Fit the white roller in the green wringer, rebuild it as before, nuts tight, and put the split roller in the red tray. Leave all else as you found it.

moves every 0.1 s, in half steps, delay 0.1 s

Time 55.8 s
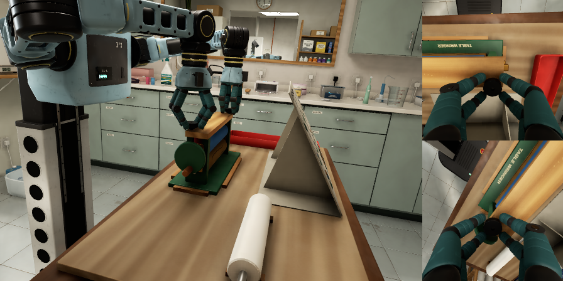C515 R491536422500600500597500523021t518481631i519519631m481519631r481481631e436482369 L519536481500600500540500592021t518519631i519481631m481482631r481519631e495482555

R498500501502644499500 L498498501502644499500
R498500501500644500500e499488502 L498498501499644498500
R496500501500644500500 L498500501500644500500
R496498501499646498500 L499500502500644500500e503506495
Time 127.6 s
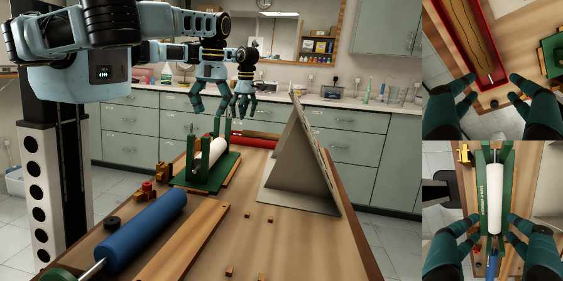C515 R500530447501600501596500472037t519475631i519528632m481528632r481473631e452483386 L534548525502600499431501428052t518534631i519466631m481466631r481534631e481494583

R430500421504500499500t500504500i500494500m500494500r500505500 L431498486498548501500t500488500i500512500m500512500r500488500
R427510420t500503499i500495499m500495499r500504499 L433500479498550501500t500497500i500505499m500505499r500495499
R425514420502500501500t500508498i500488497m500488497r500511497e420512424 L434502474498552499500t500488497i500520494m500520494r500480494
R425514420504500501500t500503499i500495499m500495499r500504499e414510430 L436504469498552499500t500496499i500507498m500507498r500493498
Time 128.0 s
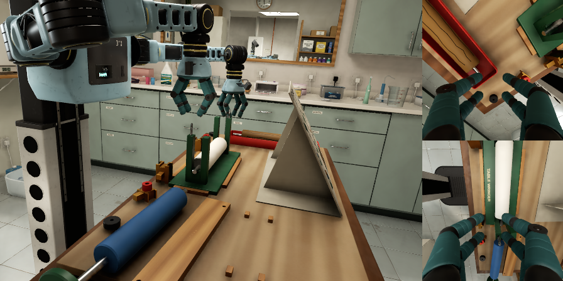C515 R490530435502600503596499472027t519479631i519522631m481522631r481478631e444485375 L524548523502600497415500447033t518525631i519476631m481476631r481524631e478494586

R425514420t500499500i500501500m500500501r500500501 L437506465498552501500t500486496i500521493m500521493r500480493
R425516420504502501500t500496501m500504501 L439508458498552501500t500499501i500501501m500502501r500499501
R429522424 L440510454498554501500t500504502i500493503m500493503r500507503e509496489
R441544437 L441512451498554501500t500507503
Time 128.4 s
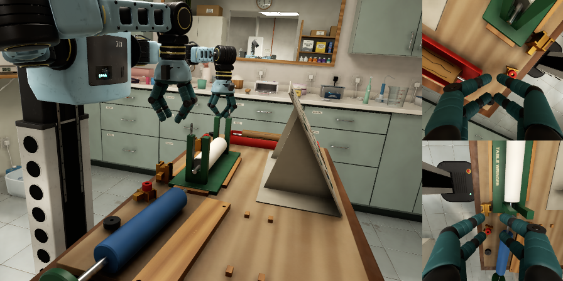C515 R478533422502600506596499472024t519480631i519520631m481520631r481480631e428487364 L514549517502600496403501475008t518515629i519490627m481490627r481510627e477495587

R456568451r500499500 L441512449498554501500
R472588471501500502500 L441512451498552501500
R485596486 L444516452498552501500
R495594497 L450524459496548501500
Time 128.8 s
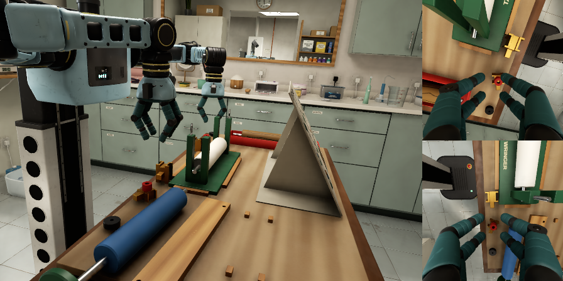C515 R471544415502600506596500472026t519479631i519521631m481521631r481479631e416492358 L504551508500600495400501506025t518521631i519480631m481480631r481520631e479495584

R498584501 L458532465497542503500
R498566501 L467542474499528502500
R496548501 L478544484
R498528501 L489534493
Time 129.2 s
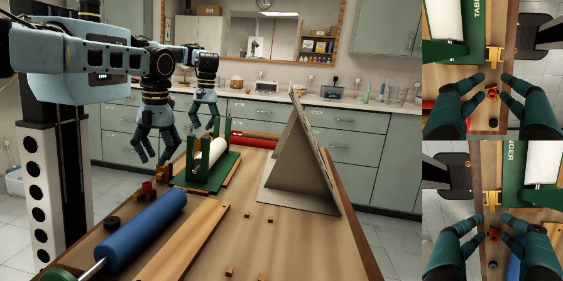C515 R471558414501600506596501472026t519479631i519521631m481521631r481479631e415497358 L498557503498600494404500528025t518521631i519479631m481479631r481521631e482496581

hold
R498504501
hold
hold
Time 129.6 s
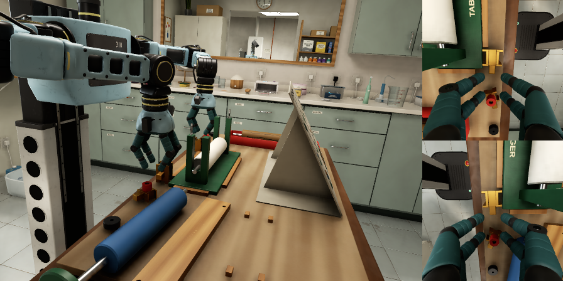C515 R471560414502600506596500472026t519479631i519521631m481521631r481479631e415499358 L497560502498600494404500529025t518521631i519479631m481479631r481521631e483498580

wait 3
R499498502
Re502494499 L499500502
hold
hold
R500500500
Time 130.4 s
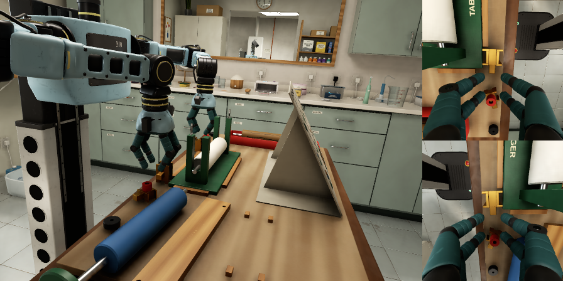C515 R471560414502600506596500472026t519479631i519521631m481521631r481479631e415498358 L497560502498600494404500529025t518521631i519479631m481479631r481521631e483498580

hold
hold
R498512501499498498500 L499512498500502500500
R500524500501496498500 L501524496499504498500
R500538500501494498500 L501536496499506498500
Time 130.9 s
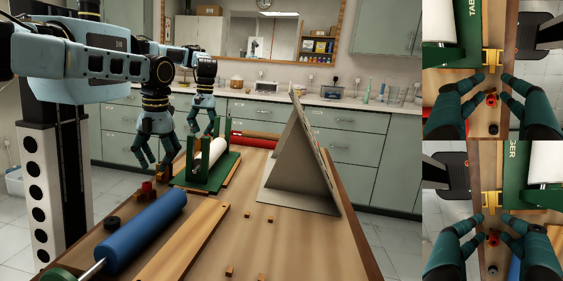C515 R471561414502600506596500472026t519479631i519521631m481521631r481479631e416499358 L497562502498600494404500529025t518521631i519479631m481479631r481521631e483498580

R499544498 L501542498
R498542501500496500500 L499542498498504501500
R498536501 L498536501
R498524501 L498522501
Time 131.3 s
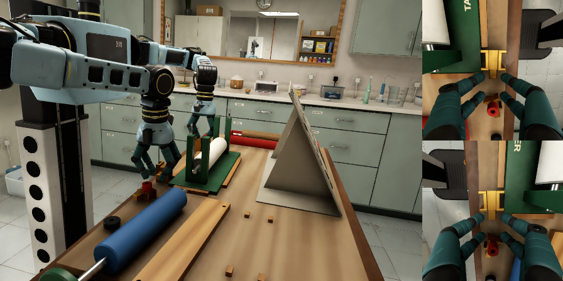C515 R471568414502600507597500474026t519479631i519521631m481521631r481479631e416501358 L498568502498600494405500531025t518521631i519479631m481479631r481521631e484500579

hold
hold
Rt500504500i500496500m500495500r500505500 L498500501t500495500i500505500m500505500r500496500
hold
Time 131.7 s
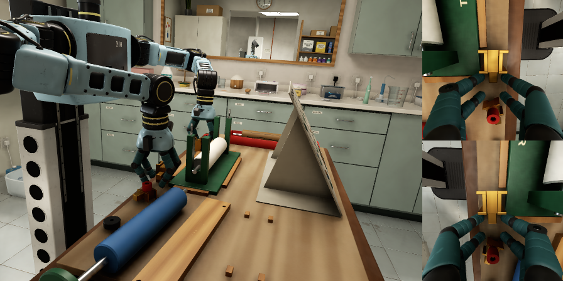C515 R471571414502600507597500475026t519479631i519521631m481521631r481479631e416502358 L498570502498600493405500532025t518521631i519479631m481479631r481521631e484501579

Rt500504500i500496500r500505500 Lt500495500i500505500m500505500r500496500
Rt500504500i500496500m500495500r500505500 Lt500495500i500505500m500505500r500496500
Rt500504500i500496500m500495500r500505500 Lt500495500i500505500m500505500r500496500
Rt500504500i500496500m500495500r500505500 Lt500495500i500505500m500505500r500496500
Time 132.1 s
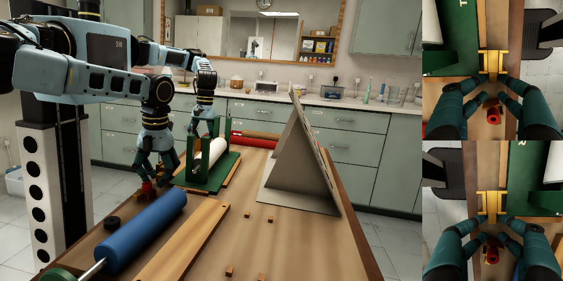C515 R471571414502600507597500475017t519483631i519517631m481516631r481484631e416502358 L498571502498600493405500532014t518515631i519484631m481484631r481517631e484501579

Rt500504500i500496500m500495500r500505500 Lt500500499i500503500m500505500r500496500
Rt500499500i500496500m500495500r500505500 Li500500499m500505500r500496501
Rt500499500i500501500m500495500r500505500 Lt500501499i500500499m500505500r500496500
Rm500495500r500505500 Lm500505500r500495500
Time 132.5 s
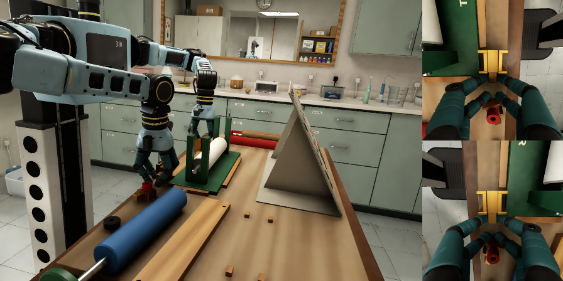C515 R471571414502600507597500475012t519486631i519514631m481510631r481490631e416502358 L498570502498600493405500532012t518515631i519486631m481491631r481512631e484501579

Rm500495500r500505500 Lm500505500r500494500
Rt500506498i500490497m500492496r500509496
Rt500518492i500473487m500477486r500524485 Lt500496499i500507498m500507497r500493497
Rt500527485i500461474m500464472r500536471 Lt500484493i500524488m500524485r500477486
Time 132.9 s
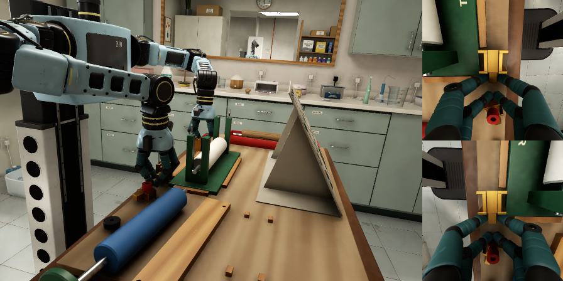C515 R471571414502600507597500475012t519486631i519514631m481507631r481494632e416502358 L497571502498600493405500532013t518515631i519486631m481494632r481508632e484501579

Rt500528483i500460471m500463469r500537468 Lt500474486i500537475m500536471r500465472
Lt500472483i500539471m500539466r500462468
Rr500536469 Lm500538467
Lt500474484
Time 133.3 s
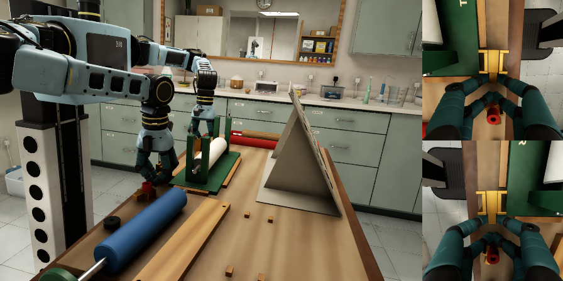C515 R471571414502600507597500475007t519488630i519511630m481505630r481496630e416502358 L497571502498600493405500532007t518512630i519489630m481496630r481505630e484501579

Lt501474485
hold
hold
R498494501505500496500 L498496501496500499500
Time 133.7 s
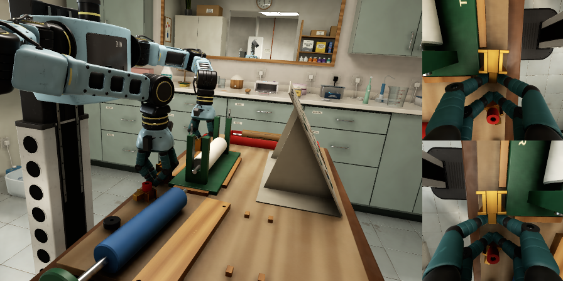C515 R471571414502600507597500475007t519488630i519511630m481505630r481496630e416502358 L497571502498600493405500532007t519512629i519489630m481496630r481505630e484501579

R498488501510500493500 L500492500492500500500
R498474499518502490500 L499486502482498501500
R495456497519502488500 L499476502477498501500
R496424499516500491500 L497446503479498500500
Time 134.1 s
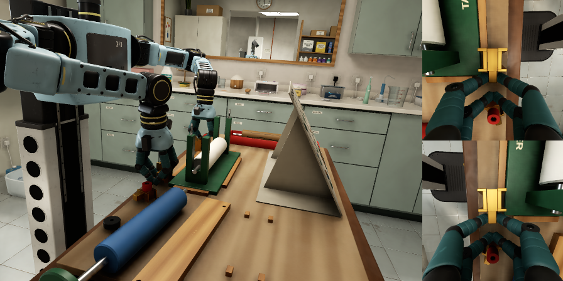C515 R472569414505599511597498475007t519488630i519511630m481505630r481496630e413501357 L498570501497599489405501532007t519512629i519489630m481496630r481505630e482501581

R496392499 L497416503
R498372501 L497392503
R498366501502500499500e498458499 L498384501e497480505
R500364500e502472499 L498382501e500462500
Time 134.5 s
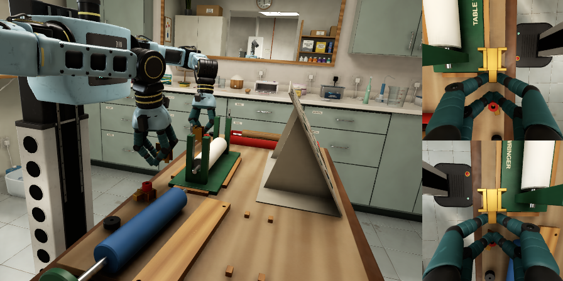C515 R471551414509598518597496474007t519488630i519511630m481505630r481496630e407496356 L498556502498598480405504531007t519512629i519489630m481496630r481505630e478497586

R506368500501500502500e516458505 L502382499e506458494
R532382496496502507500 L517388493503500503500
R564402491491502513500 L536400483507500504500
R595432488487504519500 L564426470514498506500
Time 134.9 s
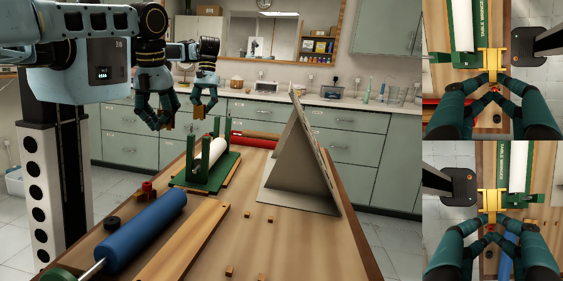C515 R473533414508598518597496474007t519488630i519511630m481505630r481496630e410491356 L498539501498598480405504531007t519512629i519489630m481496630r481505630e478492585

R609462486487504519500 L584452462519496509500
R593500488488504516500 L588476460521496508500
R564528491490502509500 L581494463519496507500
R532546494t500526485i500460470 L553510475513498502500
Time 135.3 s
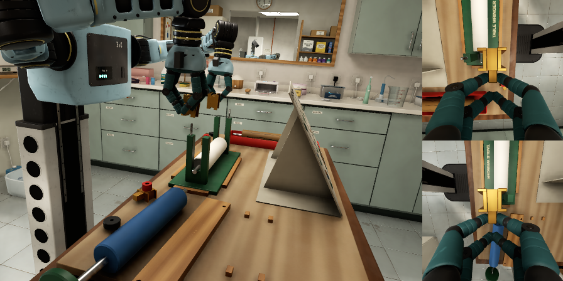C515 R489525411498599511596505472007t519488630i519511630m481505630r481496630e428486364 L511530496493599490405496530007t519512629i519489630m481496630r481505630e488488572

R511548496 L527522485
R500534500 L509520495
R499516502500500500500 L502512499t499475485
Li501539470
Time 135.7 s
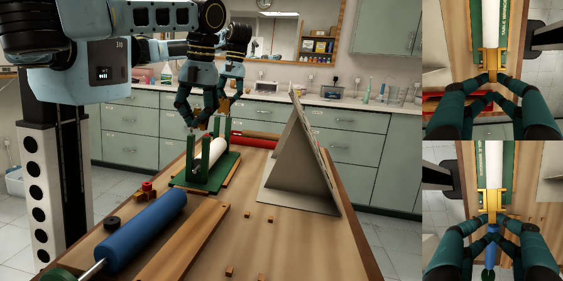C515 R493532410496600508596506472007t518488630i519511630m481505630r481496630e431488365 L518532493491600497404493528007t519512629i519489630m481496630r481505630e492488565

R498500501
hold
R496498499501500498500
hold
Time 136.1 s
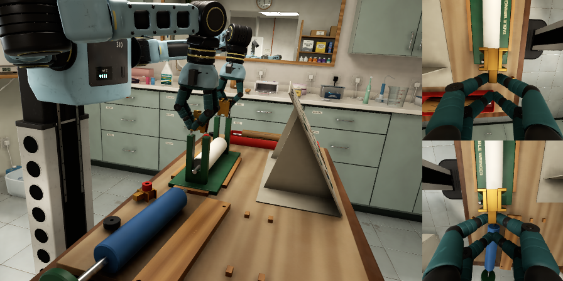C515 R494533411495600508596507472007t518488630i519511630m481505630r481496630e432489365 L518533493492600496404493528007t518512629i519489630m481496630r481505630e492488565

hold
hold
hold
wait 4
R498504501502502501500 L496506501495498504500
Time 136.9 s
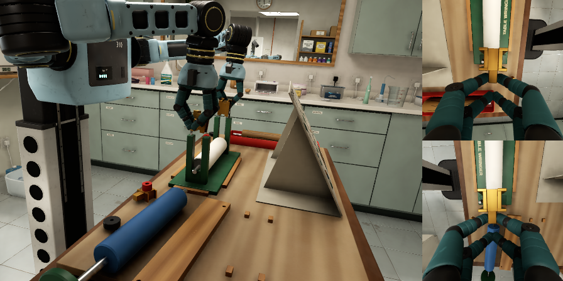C515 R493533410496600508596506472007t518488630i519511630m481505630r481496630e431489365 L518533493492600496404493528007t518512629i519489630m481496630r481505630e492488565

R498510501505502503500e503500503 L495514504492496507500e499506509
R499512502 L495516504e497506509
R499510502 L497512503e499506504
R498506501 L496508501e500502500
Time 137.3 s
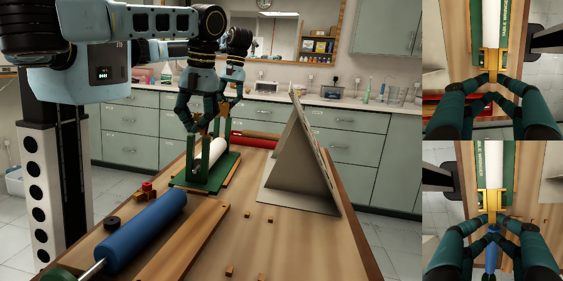C515 R494535411495599510595508471007t518488630i519511630m481505630r481496630e431489365 L518535493489599493404491527007t518512629i519489630m481496630r481505630e492489566

R498504499
R499502496 L501500502
R500498494 L503498503
R498500494501500498500 L504500505498500499500
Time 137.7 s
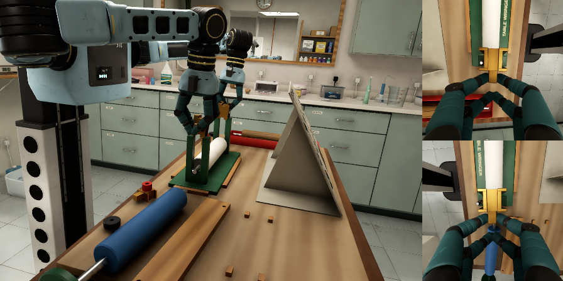C515 R494536410495599510595508471007t518488630i519511630m481505630r481496630e431489365 L518536493489599493404491527007t518512629i519489630m481496630r481505630e492489566

R497502497503500495500 L500502506495500497500
R493504498505500490500 L496504507490498495500
R491506499506500486500 L494508506487498491500
R489510499507502483500 L491510505484498490500
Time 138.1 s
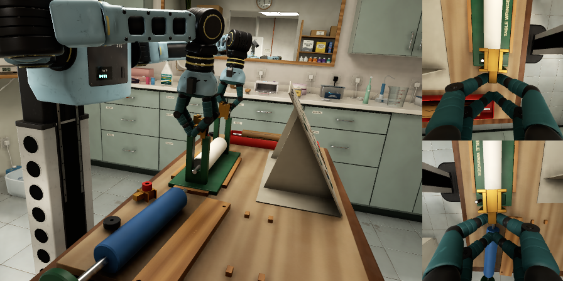C515 R494537409498599512596505471007t518488630i519511630m481505630r481496630e430490364 L519537494491599490404494527007t518512629i519489630m481496630r481505630e491489568

R490510501507502483500 L491510505484500490500
R492506502507500488500
Ri500460469 L494502502493500496500
hold
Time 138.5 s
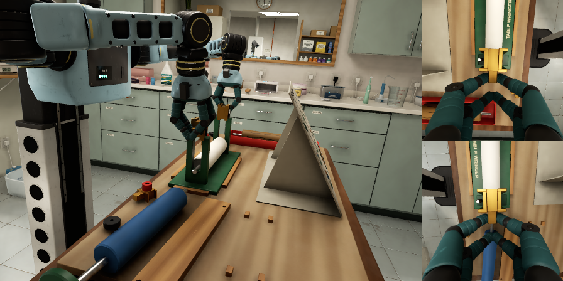C515 R493539410506599515596498471007t518488630i519511630m481505630r481496630e424492361 L518539494496598482404501527007t518512629i519489630m481496630r481505630e488491573

hold
hold
hold
Lt501475486
R498506501 L498506501
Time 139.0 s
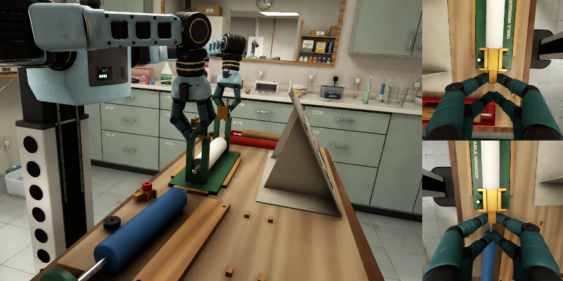C515 R493539410507599515596498471007t518488630i519511630m481505630r481496630e424492361 L518539494496598481404502527007t518512629i519489630m481496630r481505630e488491574

R498522501 L498522501
R496538501 L498538501
R496548499 L498548501
R498552499 L498552501
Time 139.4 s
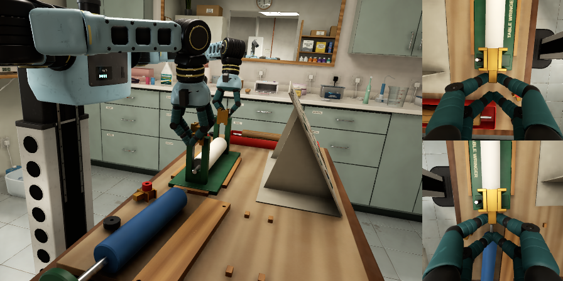C515 R493543410507599515596498471007t518488630i519511630m481505630r481496630e424493361 L518544494496598482404501527007t519512629i519489630m481496630r481505630e488493574

R496554501502500499500 L496554501
R498554501 L496552501498500501500
R496552501504500499500 L496550501496500501500
R496546499 L496546501
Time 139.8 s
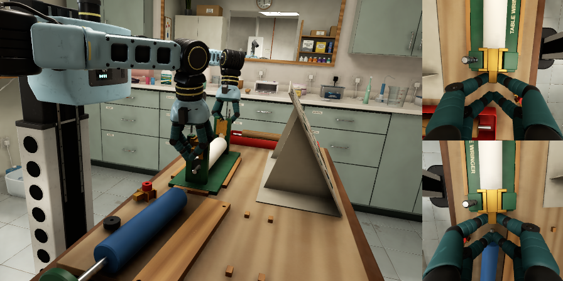C515 R493554410507598516596498471007t518488630i519511630m481505630r481496630e423497361 L518554494496598481404501527007t519512629i519489630m481496630r481505630e488497574

R496540499503500497500 L498540501496500501500
R496530499499500498500t500513494i500477487m500479487r500521487 L496532501500500500500t500487494i500523487m500522486r500479487
R498514501494500500500t500499500i500499500m500501500r500501500e512494505 L498516501505500496500t500499500i500499500m500499500r500499500
R499502502490500503500t500498500i500502500m500502500r500498500e517492507 L498504501509500495500t500502500i500498500m500498500r500502500
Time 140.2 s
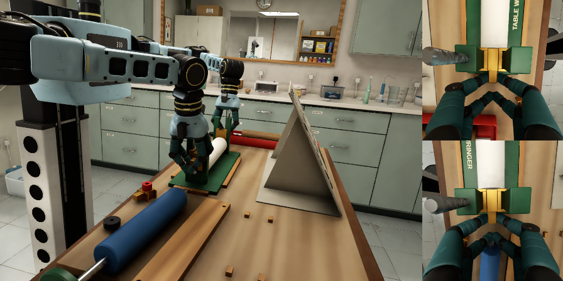C515 R493559409507598516596498471008t518487630i519512630m481506630r481495630e423499360 L518560494496598481404501527008t518513630i519488630m481495631r481506630e488499574

Rt500496500i500504500m500504500r500496500e514492506 Lt500504500i500496500m500496500r500504500
Rt500492500i500508500m500512500r500487500 Lt500509500i500492500m500487500r500513500
Rt500490500i500509499m500512500r500487500 Lt500511501i500491500m500487500
Rt500495501i500506500 L498498501t500506501i500495500m500488500r500511500
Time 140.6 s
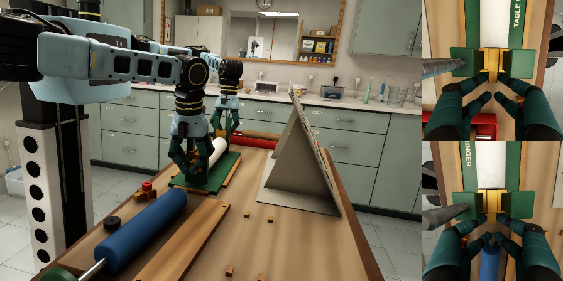C515 R493559410506599513596498471019t518481630i519517631m481512631r481488631e425498361 L518560494497599484404502527020t518518630i519483630m481488631r481513631e488498573

Rt500500501i500502500m500506500r500493500 Lt500500501
Rt500502501 Lr500503500
hold
R496494493t500487500i500513500m500514500r500486500 L500496506
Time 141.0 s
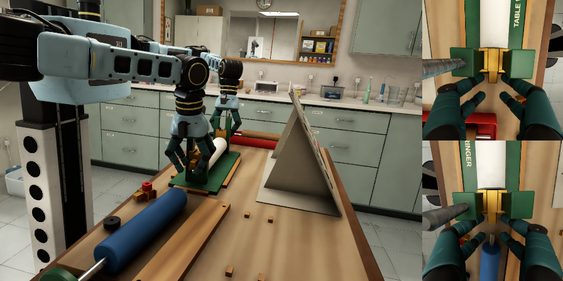C515 R493559410506599513596498471025t518479631i519521631m481521631r481479631e425498361 L518560494497599484404502527026t518521631i519479631m481479631r481521631e488498573

R492486481t500479500i500521500m500521500r500479500 L502490514
R484476463m500520500 L503480530
R477468438498502501500i500513500 L502470547
R466468416496504501500m500506500 L493468565502494501500
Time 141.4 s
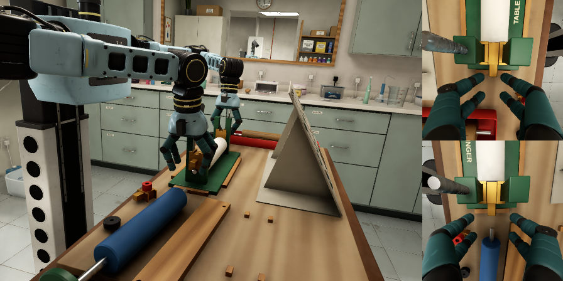C515 R491556404506599513596498471064t518459631i519540631m481540631r481460631e420497359 L518557498497599484404502527025t518521631i519479631m481479631r481521631e486498576

R459478400493506504500 L475476577504484501500
R452488391491506505500 L457488584509474501500
R450496386489508505500 L443498587509468501500
R450500384489508505500 L435506587511466501500
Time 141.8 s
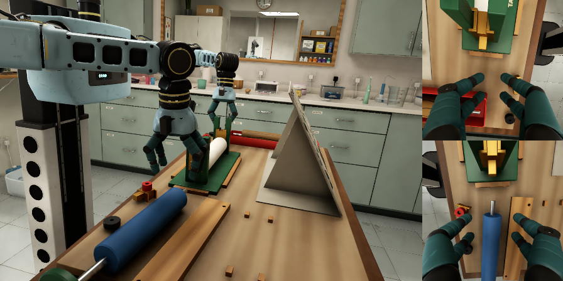C515 R485553389505599510595498468067t518458631i519542631m481542631r481459631e412496357 L514554510499599486402501518025t518521631i519479631m481479631r481521631e480497584

R450502384488508508500 L432510586511466501500
R451506387488508508500 L438518578511470501500
R453512395490508507500 L448532562507476504500
R462522416491506505500 L465542542505484503500
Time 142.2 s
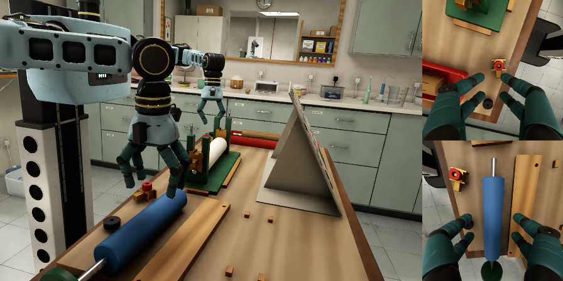C515 R477554370502600504593500464067t518458631i519542631m481542631r481459631e401496355 L504556524501600491400501499025t518521631i519479631m481479631r481521631e467497594

R475532445 L480542525
R487532472496502501500 L489532512
L495520506
R498510499
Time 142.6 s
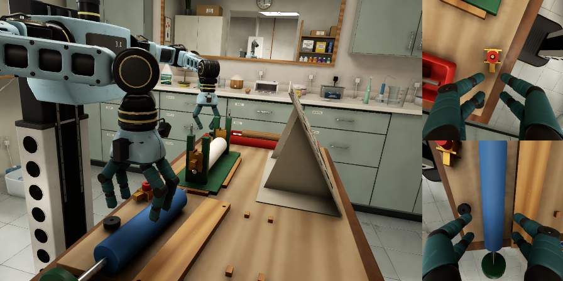C515 R473559360500600501592500462067t518458631i519542631m481542631r481459631e397497355 L501563528500600493400500494025t518521631i519479631m481479631r481521631e462498597

hold
hold
L498498501
R498500501
R498512501
